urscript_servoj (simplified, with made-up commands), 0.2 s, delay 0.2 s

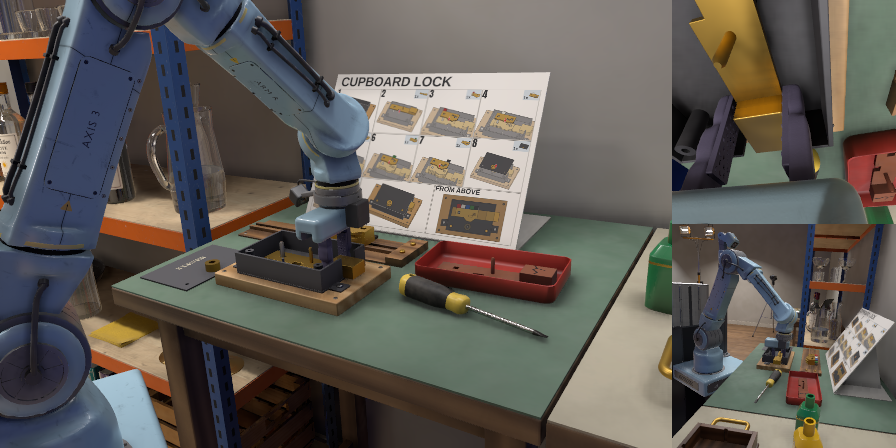R joints -4 19 8 115 -18 53 62, 480 78 36, 0 -1 -100, 88 48 0, 32. Torso joints 385. Base. Camera 124 -684 375, 40 86 -32, 90 -44 -7
servoj([-0.0693, 0.3380, 0.1434, 2.0123, -0.3210, 0.9298, 1.0858])
rq_move(143)
set_torso([0.385])
set_base([0.000, 0.000, 0.0000])

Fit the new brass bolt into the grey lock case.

servoj([-0.0684, 0.3368, 0.1438, 2.0098, -0.3208, 0.9360, 1.0825])
rq_move(90)
set_base([0.000, 0.000, -0.0002])
